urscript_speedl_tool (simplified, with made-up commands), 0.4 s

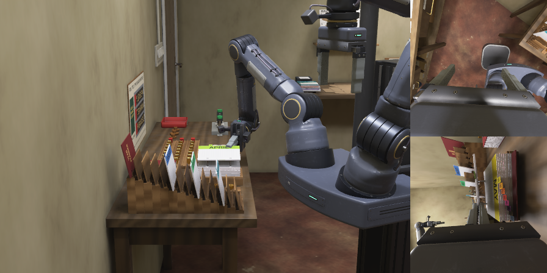R 83 510 1799, -37 19 -91, 1 98 20, 3. L 290 175 1116, 0 100 0, -37 0 93, 110. Base. Camera 619, 0 25 97, 100 1 0

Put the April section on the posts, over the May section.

right: speedl(in_tool([-0.001, 0.016, 0.002, 0.00, 0.00, 0.00]), a=5)
right: rq_move(255)
left: speedl(in_tool([0.001, 0.000, 0.000, 0.00, 0.00, 0.00]), a=5)
left: rq_move(0)
set_base([0.000, 0.000, 0.000])
